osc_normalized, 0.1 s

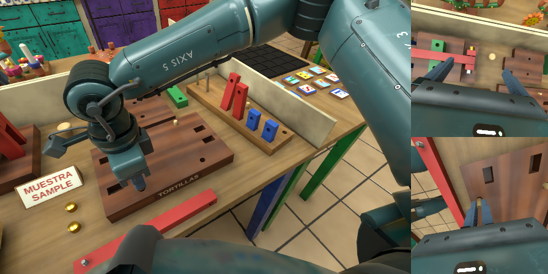R 349 49 71, 0 0 -100, 97 26 0, 10. L 531 316 230, 51 9 -86, 18 -98 0, 110. Base. Head -16 46. Camera 107 -23 413, 67 -20 -71, -28 -96 0

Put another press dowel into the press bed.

[0.000, 0.000, -0.024, 0.000, 0.000, 0.000, 1.00, 0.000, 0.000, 0.000, 0.000, 0.000, 0.000, -1.00, 0.000, 0.000, 0.000, 0.000, 0.000]
